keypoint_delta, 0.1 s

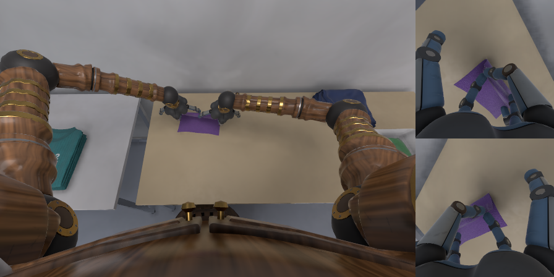R 70 818 581, -5 92 38, 2 38 -92, 0, tips 0 -12 174, 116 0 177, 0 8 172, -115 0 177. L -168 823 613, 0 92 38, -6 -38 92, 0, tips 0 10 175, 115 0 177, 0 -6 172, -116 0 177. Base. Camera 1702, 0 89 47, 100 0 0

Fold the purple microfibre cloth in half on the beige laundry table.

R499507491500504489500500497t500504497i500500500m500494496r500500500 L499507493500503494500502493t500495497i501500499m500508495r499500499 B500500500
